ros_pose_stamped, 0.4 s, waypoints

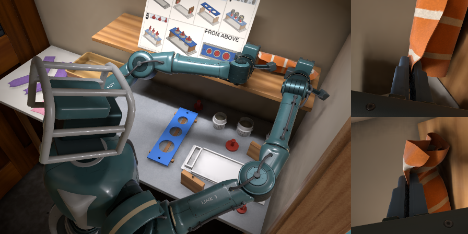R 779 -128 438, 89 38 -25, -22 -12 -97, 3. L 699 29 442, 88 41 -25, -22 -10 -97, 4. Base. Camera -51 -475 1012, 42 53 -73, 80 -59 3
right_pose: {position: {x: 0.7792, y: -0.1277, z: 0.4382}, orientation: {x: -0.664, y: 0.428, z: -0.342, w: 0.508}}
right_gripper: {position: 0.0029}
left_pose: {position: {x: 0.6991, y: 0.0285, z: 0.4417}, orientation: {x: -0.665, y: 0.424, z: -0.329, w: 0.519}}
left_gripper: {position: 0.0042}
base: {forward: 0.0000, left: 0.0000, turn_left: 0.000}

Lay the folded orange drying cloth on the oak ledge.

right_pose: {position: {x: 0.7537, y: -0.1412, z: 0.4037}, orientation: {x: -0.710, y: 0.453, z: -0.305, w: 0.445}}
right_gripper: {position: 0.0000}
left_pose: {position: {x: 0.6732, y: 0.0158, z: 0.4064}, orientation: {x: -0.709, y: 0.451, z: -0.292, w: 0.457}}
left_gripper: {position: 0.0000}
base: {forward: 0.0001, left: 0.0000, turn_left: 0.000}
